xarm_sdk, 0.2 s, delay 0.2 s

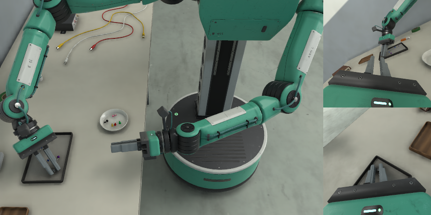R 603 -601 20, 51 50 -70, 70 -71 0, 12. L 575 -411 95, 17 -99 0, -76 -13 -64, 18. Camera 1078 -270 830, -67 -1 -75, -2 100 0
right.set_servo_cartesian([602.7, -601.2, 19.7, 179.8, -45.6, 44.7])
right.set_gripper_position(91)
left.set_servo_cartesian([575.1, -411.1, 95.3, -89.6, -50.4, -170.7])
left.set_gripper_position(136)

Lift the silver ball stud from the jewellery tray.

right.set_servo_cartesian([602.5, -601.2, 20.4, 179.4, -45.9, 45.0])
right.set_gripper_position(0)
left.set_servo_cartesian([574.9, -410.8, 95.5, -89.7, -50.4, -170.6])
